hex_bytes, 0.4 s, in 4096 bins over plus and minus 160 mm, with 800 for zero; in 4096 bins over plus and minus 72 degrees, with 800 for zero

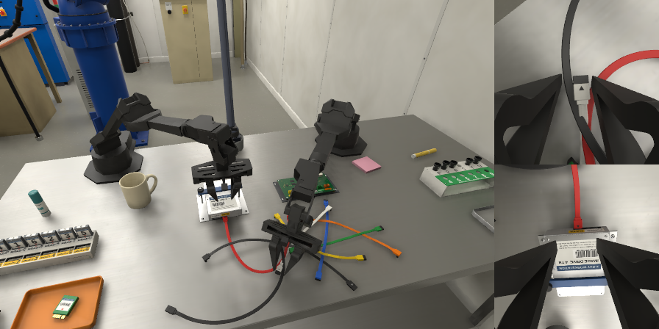R -67 518 553, -1 100 7, -97 1 -22, 36. L 82 633 406, -27 83 -49, -85 4 53, 27. Camera 646, 0 60 80, 100 1 0

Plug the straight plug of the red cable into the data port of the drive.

80080080080080080076C7FD8008037FC8017FDA3F
